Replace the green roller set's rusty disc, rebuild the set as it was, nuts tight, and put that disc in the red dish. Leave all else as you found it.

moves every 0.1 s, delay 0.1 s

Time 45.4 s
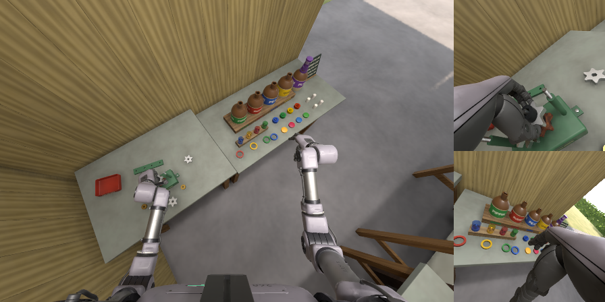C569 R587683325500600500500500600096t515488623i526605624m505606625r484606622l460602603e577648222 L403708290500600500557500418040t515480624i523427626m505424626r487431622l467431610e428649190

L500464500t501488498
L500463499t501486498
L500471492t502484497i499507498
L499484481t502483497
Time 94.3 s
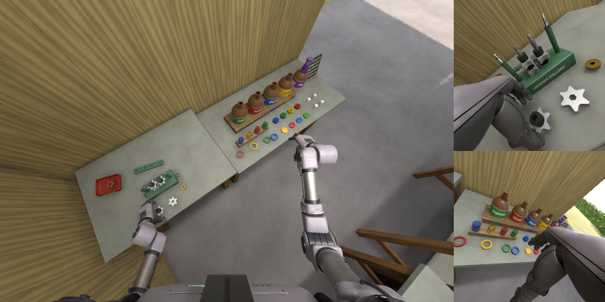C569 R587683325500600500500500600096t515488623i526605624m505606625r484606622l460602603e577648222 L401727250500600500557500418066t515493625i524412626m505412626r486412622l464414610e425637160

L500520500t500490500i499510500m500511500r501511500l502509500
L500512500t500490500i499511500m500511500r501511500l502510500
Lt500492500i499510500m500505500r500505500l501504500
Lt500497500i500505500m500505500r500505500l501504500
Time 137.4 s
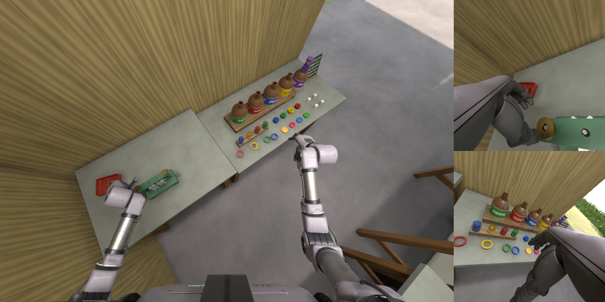C569 R587684325500600500500500600096t515488623i526605624m505606625r484606622l460602603e577648222 L373698277500600500590500456046t512486624i523425626m505425626r487426622l466425609e402638185

L520500516t507496500
L527501502t505502501
L522502485
L511502476t500506501
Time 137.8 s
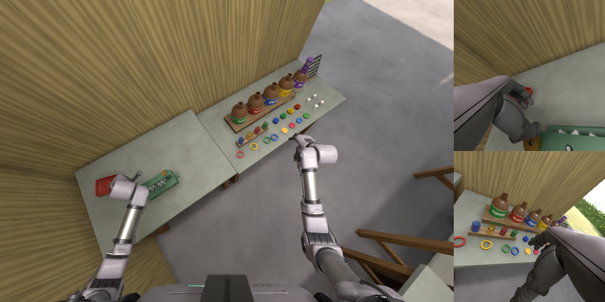C569 R587683325500600500500500600096t515488623i526605624m505606625r484606622l460602603e577648221 L378698283500600500590500456036t518476624i523425626m505425626r487425622l466425609e408643190

L495502477t497506500
L481502484t494503500
L475500499t494498500
L476499512t496493500
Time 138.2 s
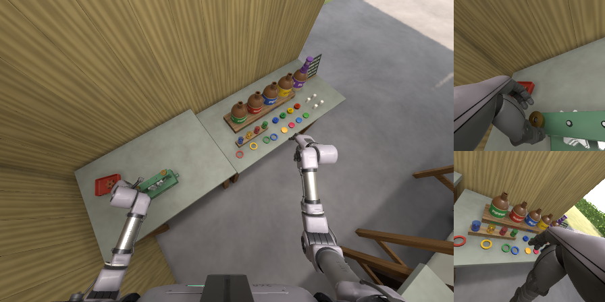C569 R587683325500600500500500600096t515488623i526605624m505606625r484606622l460602603e576648222 L378698276500600500590500457049t518489625i523425626m505425626r487425622l466425609e406640183

L490499522t500490499
L505499524t504491499
L520500516t506494500
L526501502t505501501
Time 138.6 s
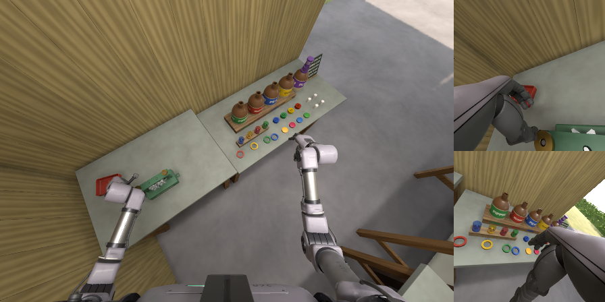C569 R587684325500600500500500600096t515488623i526605624m505606625r484606622l460602603e577648222 L373698282500600500590500456038t511478623i523425626m505425626r487425622l466425609e404641189

L521502486t503504501
L511502476t500508501
L495502476t497509501
L481502482t493507501
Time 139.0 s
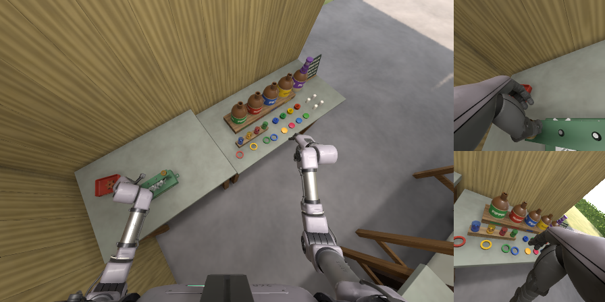C569 R587683325500600500500500600096t515488623i526605624m505606625r484606622l460602603e576648221 L381698280500600501590500457037t522477624i523425626m505425626r487425622l466425609e410643186

L474501498t493500500
L477499513t496494500
L490499523t499492499
L505499524t504491500
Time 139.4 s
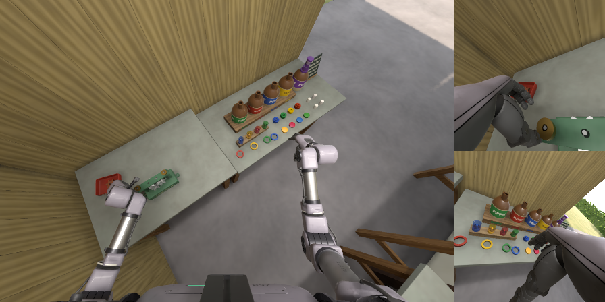C569 R587684325500600500500500600096t515488623i526605624m505606625r484606622l460602603e577648222 L373699277500600499590500456049t510489625i523425626m505425626r487425622l466425609e402639185

L519500515t507494500
L527501502t507500501
L522502485t504504501
L514502477t501508501
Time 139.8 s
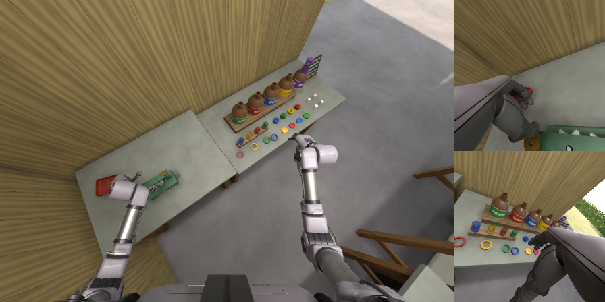C569 R587683325500600500500500600096t515488623i526605624m505606625r484606622l460602603e577648221 L378698284500600500590500456033t516473624i523425626m505425626r487425622l466425609e409643190

L505502481t498509501
Lt494507500
L499500497t494502499
hold
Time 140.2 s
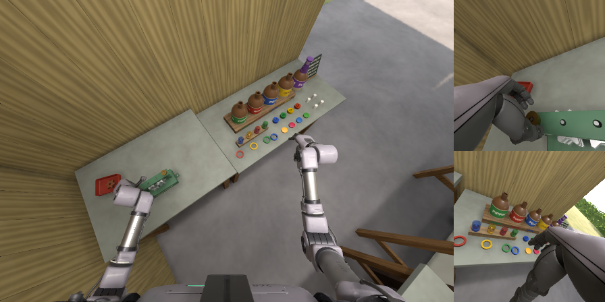C569 R587683325500600500500500600096t515488623i526605624m505606625r484606622l460602603e577648222 L382699277500600500590500457044t518484625i523425626m505425626r487425622l466425609e410643185

L498500498
L490500495t500498500
L481500494
L476500501t501495501
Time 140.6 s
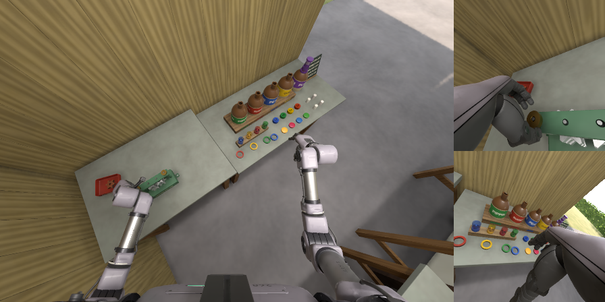C569 R587683325500600500500500600096t515488623i526605624m505606625r484606622l460602603e577648222 L380699276500600500590500457046t514486624i523425626m505425626r487425622l466425609e408642184

L478499513t501492500
L491499523t503491500
L503499525
L507495518t505497500
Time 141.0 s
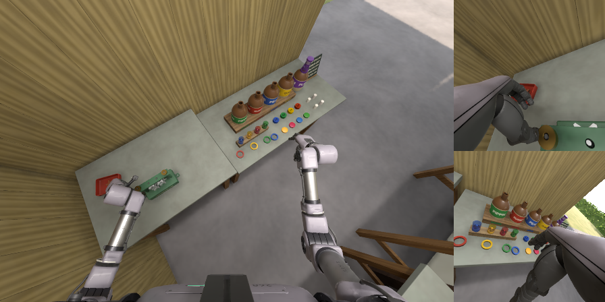C569 R587684325500600500500500600096t515488623i526605624m505606625r484606622l460602603e577648222 L372699279500600499590500456041t511481624i523425626m505425626r487425622l466425609e402639187

L504491507500496500500t504501501
L508490495500479500500t501502500
L517493487500460500500t499503500
L525498483500448500500
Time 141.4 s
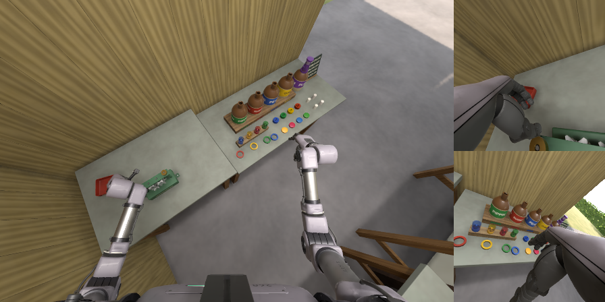C569 R587684325500600500500500600096t515488623i526605624m505606625r484606622l460602603e577648222 L375696283500600500594500467039t517479625i523425626m505425626r487425622l466425609e407643193

L525501482500447500500
L516501488499465501500
L507501495499485501500
hold
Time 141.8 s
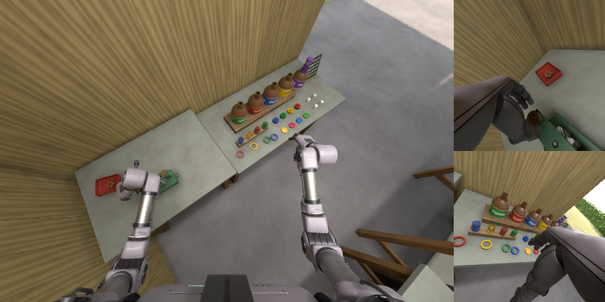C569 R587683325500600500500500600096t515488623i526605624m505606625r484606622l460602603e576648222 L384695277500600501595500530041t515481624i523425626m505425626r487425622l466425609e421649203

hold
L500504500t500498500i500503500m500503500r500502500l500502500
L500508500t500495500i499506500m500506500r501506500l501505500
L500509500t500491500i499509500m500509500r501509500l502508500
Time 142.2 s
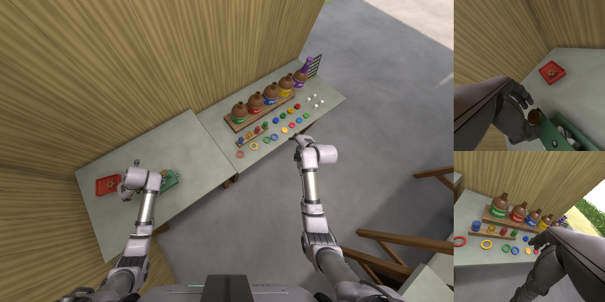C569 R587683325500600500500500600096t515488623i526605624m505606625r484606622l460602603e577648222 L384696276499600500594500533040t515481624i523426626m505426626r487425622l466425609e422650204

L500507500t500489500i499510500r501511500l502510500
Lt500494500i499506500m500506500r501506500l501505500
L500501500t500500499i500502499m500501499r501506500l501505500
Lt501487496i499508497m500504498l501504500
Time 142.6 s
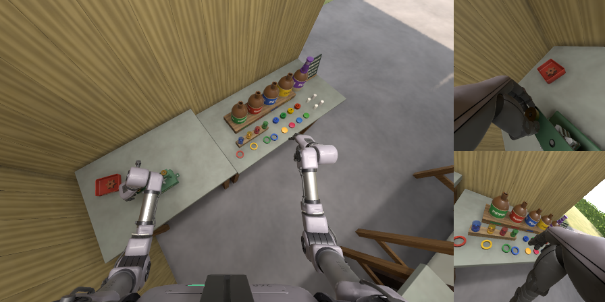C569 R587683325500600500500500600096t515488623i526605624m505606625r484606622l460602603e577648222 L384699276499600500594500533025t515474625i522434626m505434626r488436622l468435609e422650204

L500501500500504499500t503472490i499515495m500507497
L500500500500522499500t504464484i498519493m500510496
L500500499500542500500t504466485
L500500498500553501500t504466486i498520493m500512496r500502500l500501500
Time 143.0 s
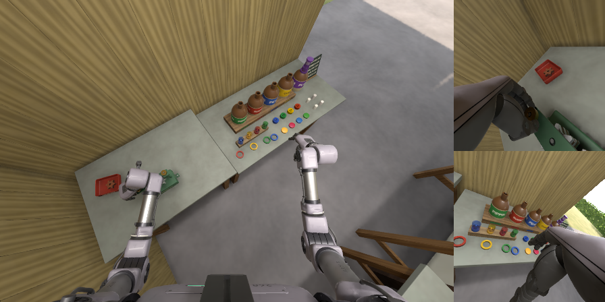C569 R587683325500600500500500600096t515488623i526605624m505606625r484606622l460602603e577648222 L384699277501600500598499522021t515471624i522436625m505434625r488439622l469439609e422649201

L499500498500556500500t504467486
L499500498500556500500l500501500
L498500498500556500500t504466485
L498500498500556500500
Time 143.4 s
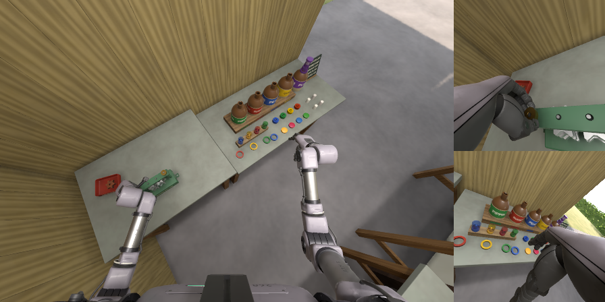C569 R587683325500600500500500600096t515488623i526605624m505606625r484606622l460602603e577648222 L384699277500600500586500448020t515471624i522436625m505434625r488441622l469440609e411642182

L497500498500557500500
L497500498501555499500
L496499499501553499500
L496499500501536500500t499467485m500512495
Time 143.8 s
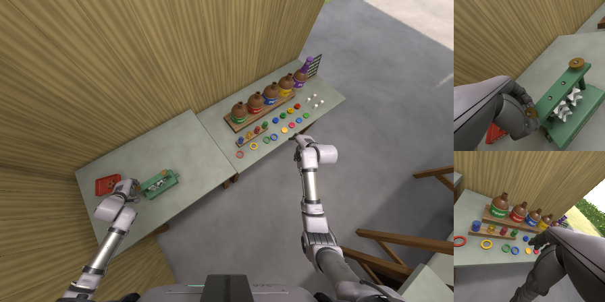C569 R587683325500600500500500600096t515488623i526605624m505606625r484606622l460602603e577648222 L384699276500600500525500403019t519470624i522436625m505435625r488441622l469440609e389625175

hold
L499499501500504500500t496467486i498522492
hold
Lt495467486
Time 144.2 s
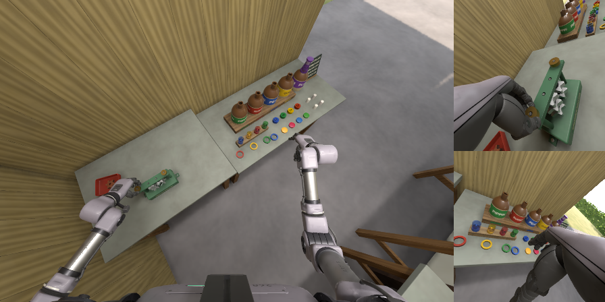C569 R587683325500600500500500600096t515488623i526605624m505606625r484606622l460602603e577648222 L384699276500600500494500400020t521470624i522435626m505436625r488441622l469440609e380617177

Lt496473490i499518494m500509497
Lt498489497i500507498m500503499
Lt501500500i500499500m500499500
L499498501r500499500l500499500
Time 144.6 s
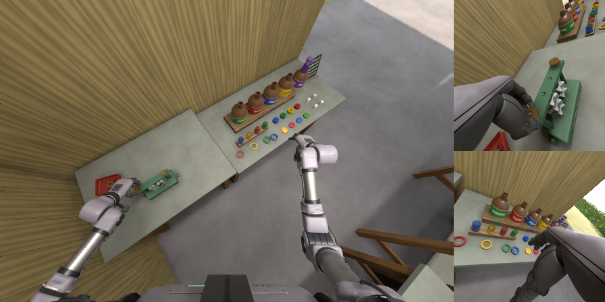C569 R587683325500600500500500600096t515488623i526605624m505606625r484606622l460602603e577648222 L384699276500600500494500400021t519471624i522434626m505435626r488441622l469440609e380617177

L499497500t501500500i500499500m500499500r500498500l500498500
L499493500m500499500
L500488500t500501499i500498500m500497500r500497500l499497500
L504480501t499506499i501495499m500494499r499492500l498493500
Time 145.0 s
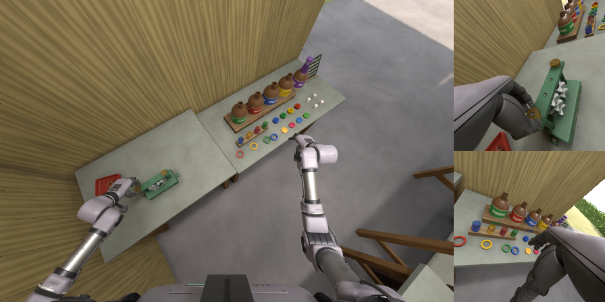C569 R587683325500600500500500600096t515488623i526605624m505606625r484606622l460602603e577648222 L383697276500600500493500400025t520473624i522432626m505433626r488439622l469438609e378615178

L510473501t497509500i501492500m500491500r499488500l497487500
L519471503t496511501i501491500m500490500r499484500l497486500
L525475504t496511501i501490500m500489500r499486500l497486500
L524482503t497511500i501490500m500489500r499487500
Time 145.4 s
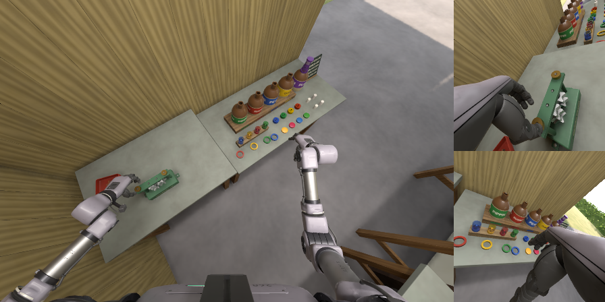C569 R587683325500600500500500600096t515488623i526605624m505606625r484606622l460602603e577648222 L389686277500600500493500400044t517482624i523424626m505423625r487425622l466424610e371604180

L516490501t498511500i501489500m500489500r499489500l498492500
L507496501t499509500i501492500m500492500r499491500l498491499
L503499501
hold
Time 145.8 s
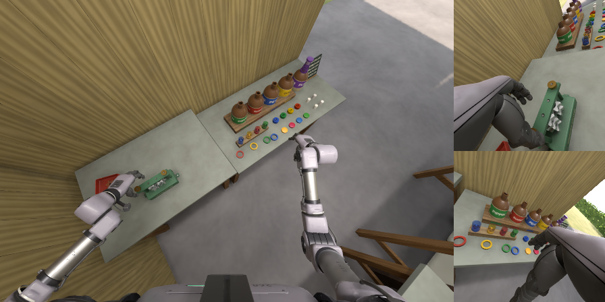C569 R587683325500600500500500600096t515488623i526605624m505606625r484606622l460602603e577648222 L394682277500600500493500400068t515495625i524412626m505411625r486412622l463412609e371605179

hold
hold
hold
hold
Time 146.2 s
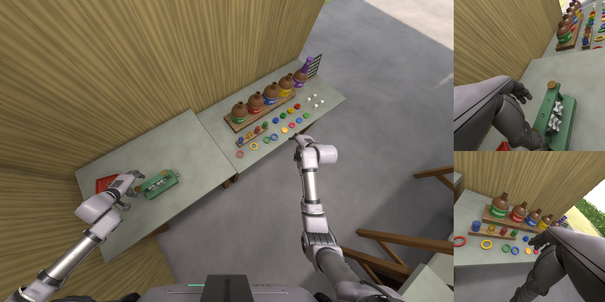C569 R587683325500600500500500600096t515488623i526605624m505606625r484606622l460602603e577648222 L395682278500600500493500400071t515496625i524411626m505410625r485410622l463410609e371605179

hold
hold
hold
hold
